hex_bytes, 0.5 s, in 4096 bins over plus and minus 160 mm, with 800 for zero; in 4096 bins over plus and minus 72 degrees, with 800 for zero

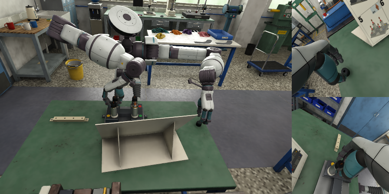R -143 570 719, 0 100 0, -99 0 10, 25, tips 20 36 153, 34 81 154, 8 81 155. L 373 653 723, 0 100 0, -7 0 100, 39, tips 22 -28 153, 33 -87 155, 9 -88 155. Base. Camera 717, 4 58 81, 100 -6 0

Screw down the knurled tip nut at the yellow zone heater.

7EE8027FE8007FE4E2AEC8087A080380485D8027FF86A7F3800800800800800800AC5800800800800800800800800800800800800
